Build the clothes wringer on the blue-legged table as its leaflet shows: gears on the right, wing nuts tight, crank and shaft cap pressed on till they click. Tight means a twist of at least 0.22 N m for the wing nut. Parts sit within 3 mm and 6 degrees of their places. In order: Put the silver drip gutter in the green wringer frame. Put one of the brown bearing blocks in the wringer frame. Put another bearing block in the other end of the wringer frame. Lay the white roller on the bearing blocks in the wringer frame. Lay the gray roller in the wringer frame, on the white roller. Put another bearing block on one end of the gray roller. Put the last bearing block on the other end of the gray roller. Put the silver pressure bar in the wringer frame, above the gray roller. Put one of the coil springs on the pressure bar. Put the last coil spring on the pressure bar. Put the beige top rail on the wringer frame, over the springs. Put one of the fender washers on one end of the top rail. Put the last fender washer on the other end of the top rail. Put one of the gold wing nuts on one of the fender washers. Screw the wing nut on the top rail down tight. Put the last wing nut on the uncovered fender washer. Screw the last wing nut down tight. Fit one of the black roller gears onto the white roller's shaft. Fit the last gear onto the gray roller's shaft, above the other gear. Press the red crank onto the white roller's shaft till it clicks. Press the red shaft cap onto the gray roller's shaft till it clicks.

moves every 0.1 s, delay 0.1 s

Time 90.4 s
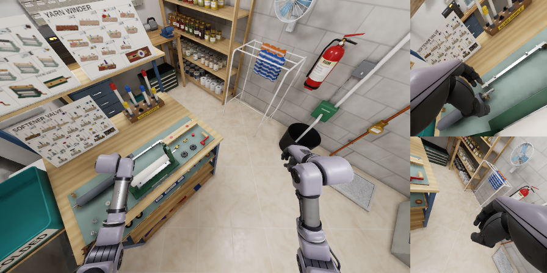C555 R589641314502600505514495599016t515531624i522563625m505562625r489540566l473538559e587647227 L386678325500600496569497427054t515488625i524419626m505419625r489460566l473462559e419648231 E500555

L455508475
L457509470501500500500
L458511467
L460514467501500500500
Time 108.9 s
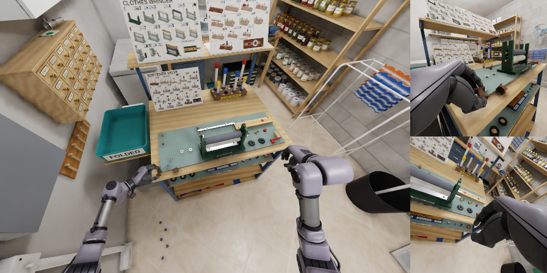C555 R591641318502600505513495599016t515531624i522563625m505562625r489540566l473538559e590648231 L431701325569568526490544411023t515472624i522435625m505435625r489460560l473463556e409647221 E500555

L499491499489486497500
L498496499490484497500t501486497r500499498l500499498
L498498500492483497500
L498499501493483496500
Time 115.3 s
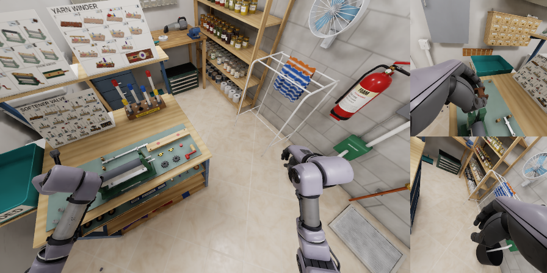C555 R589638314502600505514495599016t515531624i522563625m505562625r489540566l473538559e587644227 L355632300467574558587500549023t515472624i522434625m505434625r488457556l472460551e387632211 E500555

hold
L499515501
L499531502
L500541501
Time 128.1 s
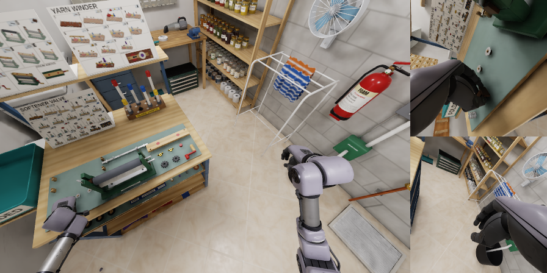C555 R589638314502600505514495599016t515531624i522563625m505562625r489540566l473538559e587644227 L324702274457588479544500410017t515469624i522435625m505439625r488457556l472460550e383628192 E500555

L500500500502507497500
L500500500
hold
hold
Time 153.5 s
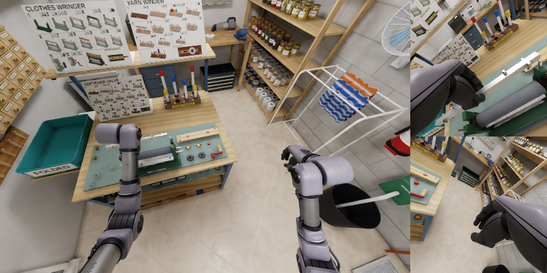C555 R592640314502600505514495599016t515531624i522563625m505562625r489540566l473538559e590647227 L419645345500600500525500403006t515463624i521442626m505442625r488457556l472460551e436638254 E500555

L512523494499500500500i498520491
L503525498
L500522500
L500514500
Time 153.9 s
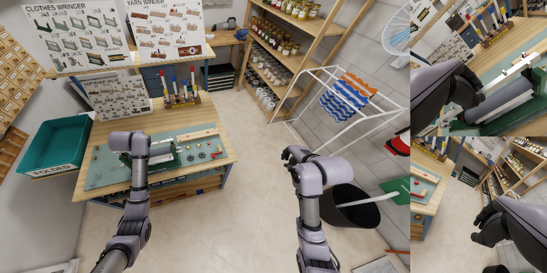C555 R592640314502600505514495599016t515531624i522563625m505562625r489540566l473538559e590647227 L424655343500600499525499403006t515463624i521442625m505442625r488457556l472460551e442642249 E500555

hold
hold
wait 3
L499499501
hold
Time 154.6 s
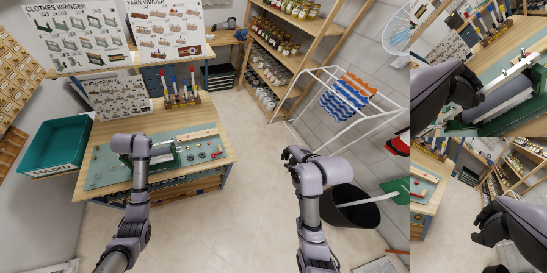C555 R592640314502600505514495599016t515531624i522563625m505562625r489540566l473538559e590647226 L424657343500600499525499403006t515463624i521442625m505442625r488457556l472460551e442643248 E500555

hold
hold
L501501501503501501500
L501501501506501501500
L501501500505501501500
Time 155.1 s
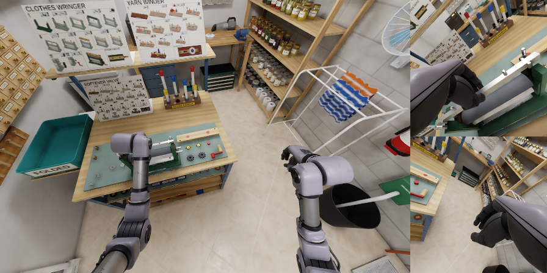C555 R592640314502600505514495599016t515531624i522563625m505562625r489540566l473538559e590647226 L424657344499600501524501403006t515463624i521442626m505442625r488457556l472460551e442643247 E500555

L500500500
L500504501
L500509501
L500516500
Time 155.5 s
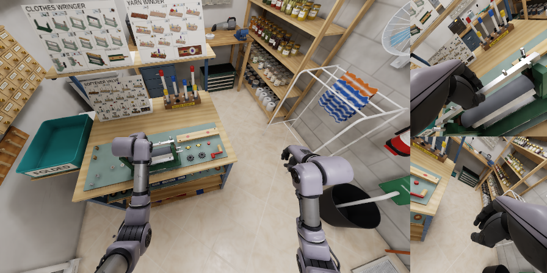C555 R592640314502600505514495599016t515531624i522563625m505562625r489540566l473538559e590647226 L424658344498600505524505403006t515463624i521442625m505442625r488457556l472460551e443645245 E500555

L500521500t505470486m500517491
L500522500
L500518500
L500509500
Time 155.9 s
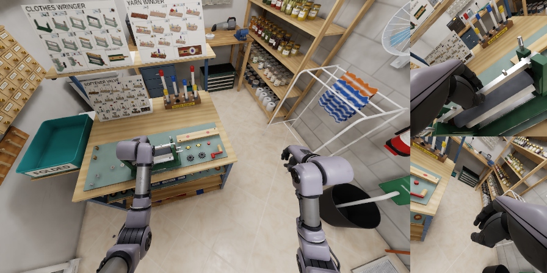C555 R592640314502600505514495599016t515531624i522563625m505562625r489540566l473538559e590647227 L424666344498600505524505403006t515464624i521442625m505442625r488457556l472460551e443646243 E500555

L500503500
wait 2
Lt504476490i499515494m500512494
Lt501492497i500505498m500504498
Lt500501500i500499500m500499500
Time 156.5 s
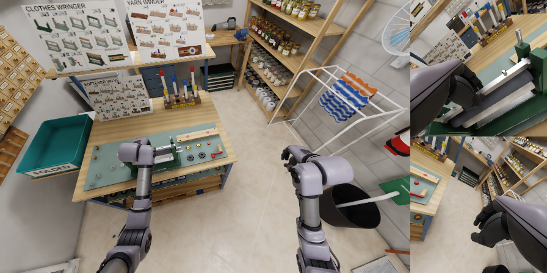C555 R592640314502600505514495599016t515531624i522563625m505562625r489540566l473538559e590647226 L424669344498600505524505403007t515464624i521442625m505442625r488457556l472460551e443647242 E500555

hold
Li500499500
Lt500500499m500499500
Lt500502500i500497500m500497500
Lt500506500i501494500m500493500r500501503l500501502
Lm500495500r500502506l500501504
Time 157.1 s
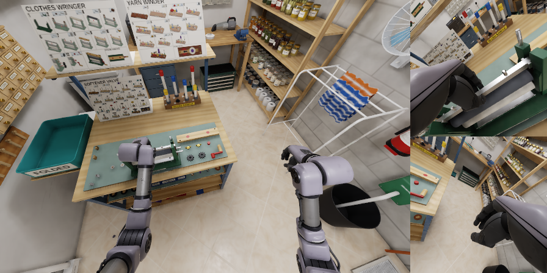C555 R592640314502600505514495599016t515531624i522563625m505562625r489540566l473538559e590647226 L424669344498600505524505403013t515467624i522440626m505439625r488457556l472460551e443647242 E500555

Lr500503507l500501504
L500498500r500501506l500501505
L500486499r500500504l500501504
L499473498t500500501l500501503
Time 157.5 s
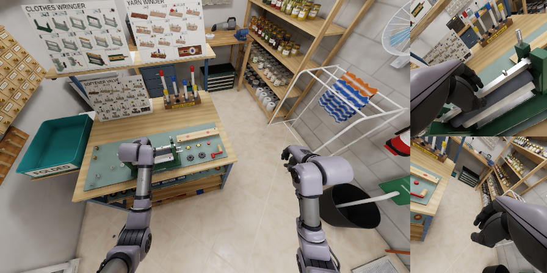C555 R592640314502600505514495599016t515531624i522563625m505562625r489540566l473538559e590647226 L424668344498600505524505403023t515472624i522434626m505435625r489460563l473461556e443647242 E500555

L489466494500497500500l500501502
L477467490499495500500t500502501i500498500m500498500r500500501
L465473484499493501500t500502500m500497500
L456478481499491501500i500498500
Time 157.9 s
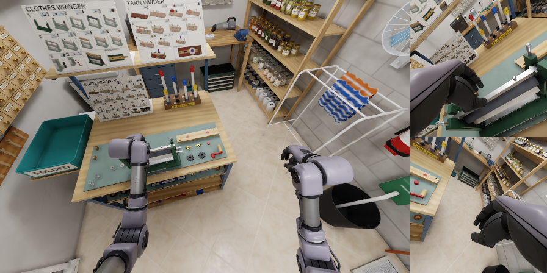C555 R592640314502600505514495599016t515531624i522563625m505562625r489540566l473538559e590647226 L420656341498600505527505404024t515473625i522434626m505434625r489460565l473463559e439645244 E500555

L452482479500491501500
L452484479500493501500
L450491480500494499500
L449500482500495498500
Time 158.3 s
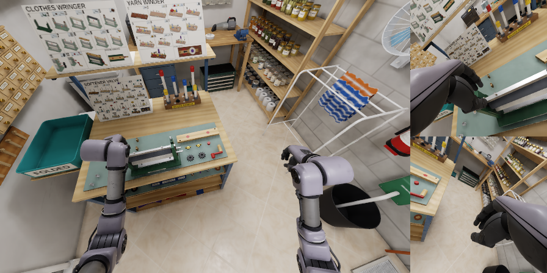C555 R592640314502600505514495599016t515531624i522563625m505562625r489540566l473538559e590646226 L401648333496600505538506408028t515474625i522432626m505432626r489460566l473463559e420643239 E500555

L451514485500494497500
L455526488499492497500
L458534490498490498500
L458536492497489499500
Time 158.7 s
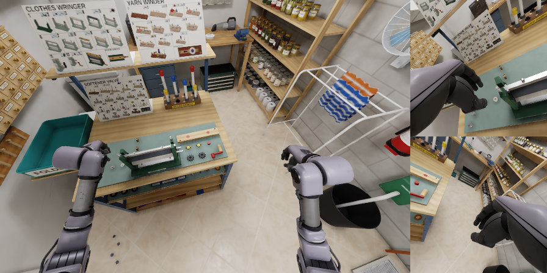C555 R592640314502600505514495599016t515531624i522563625m505562625r489540566l473538559e590646226 L381653327500600503547503412028t515474625i522432626m505432626r489460566l473463559e399637228 E500555

L457537493497490500500
L458536494498491501500
L458537493499491501500
L458537493500492501500
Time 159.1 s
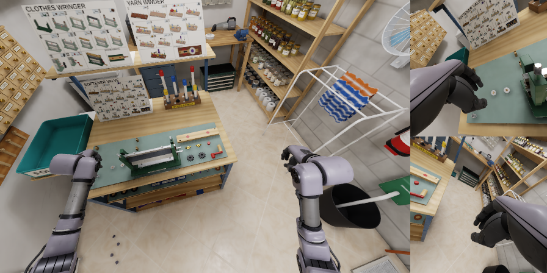C555 R592640314502600505514495599016t515531624i522563625m505562625r489540566l473538559e590647226 L363668323501600499559499419028t515474625i522432626m505432626r489460566l473463559e395635225 E500555

L457537492500493501500
L458535491500494501500
L462532489501495501500
L467528488501495501500
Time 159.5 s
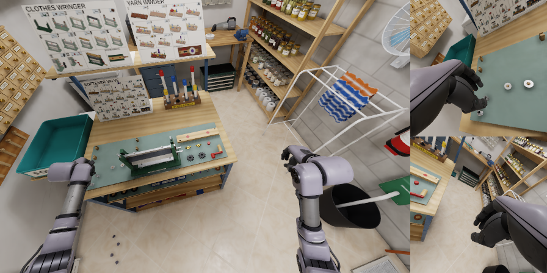C555 R592640314502600505514495599016t515531624i522563625m505562625r489540566l473538559e590647226 L345683320501600499567498426028t515474625i522432626m505432626r489460566l473463559e393633227 E500555

L480517492501497501500
L493506498
hold
hold
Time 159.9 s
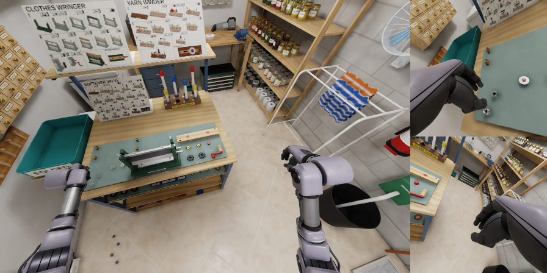C555 R592640314502600505514495599016t515531624i522563625m505562625r489540566l473538559e590647226 L336690317500600500570500429028t515474625i522432626m505432626r489460566l473463559e393632228 E500555

hold
hold
L501500501
hold
hold
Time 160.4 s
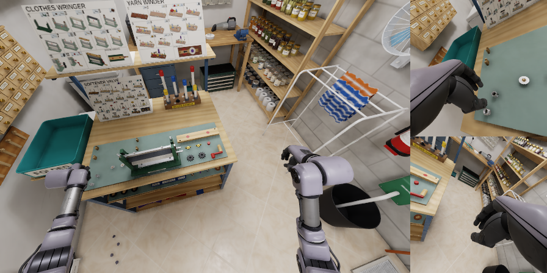C555 R592640314502600505514495599016t515531624i522563625m505562625r489540566l473538559e590647226 L336690317500600500570500429028t515474625i522432626m505432626r489460566l473463559e393632228 E500555

hold
L503510505
L505520509
L506525510
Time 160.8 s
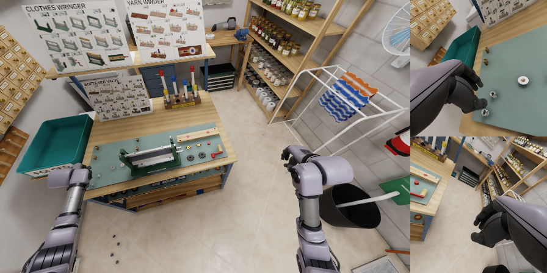C555 R592640314502600505514495599016t515531624i522563625m505562625r489540566l473538559e590647227 L337693318500600500570500429028t515474625i522432626m505432626r489460566l473463559e394633230 E500555

L504525507
L503523504
L502520501
L500512500
